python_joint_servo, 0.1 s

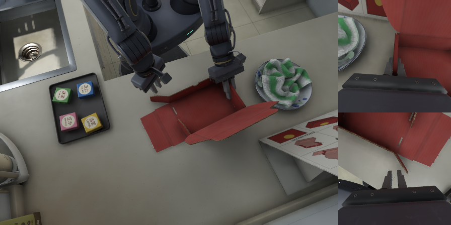R joints 39 3 31 123 -16 46 -17, 356 -266 57, 14 15 -98, 30 -95 -10, 14. L joints -68 58 -45 105 -5 -1 35, 535 -62 26, 70 -15 -70, -21 -98 0, 9. Torso joints 393. Base. Camera 659 -453 748, -27 22 -94, 63 78 0
right.servo_j([0.688, 0.049, 0.533, 2.146, -0.276, 0.801, -0.305])
right.gripper.move(0.014)
left.servo_j([-1.193, 1.004, -0.784, 1.836, -0.096, -0.019, 0.611])
left.gripper.move(0.009)
torso.move(0.393)
base.move(0.000, 0.000, 0.000)

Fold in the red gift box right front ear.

right.servo_j([0.698, 0.143, 0.503, 2.119, -0.329, 0.754, -0.266])
left.servo_j([-1.190, 1.031, -0.790, 1.841, -0.089, -0.053, 0.616])
left.gripper.move(0.005)
